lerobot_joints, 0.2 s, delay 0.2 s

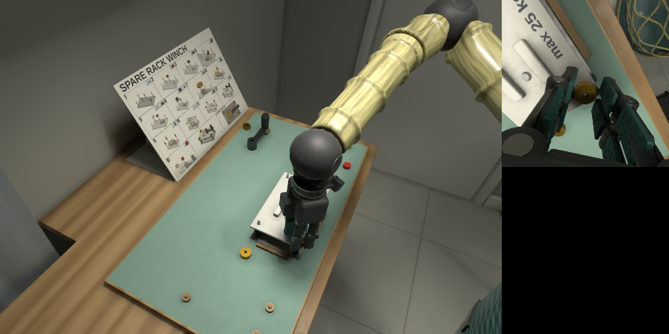R joints 111 27 77 125 -76 -77 -142, 522 43 89, 0 0 -100, -83 55 0, 30. Torso joints 522. Camera 308 439 701, 49 -54 -69, -73 -69 2
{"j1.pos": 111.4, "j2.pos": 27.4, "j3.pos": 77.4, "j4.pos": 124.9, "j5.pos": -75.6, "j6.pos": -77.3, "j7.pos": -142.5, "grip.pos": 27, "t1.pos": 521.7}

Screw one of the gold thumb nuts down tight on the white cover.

{"j1.pos": 111.1, "j2.pos": 27.4, "j3.pos": 77.6, "j4.pos": 124.9, "j5.pos": -75.7, "j6.pos": -77.5, "j7.pos": -146.8, "grip.pos": 11, "t1.pos": 521.9}
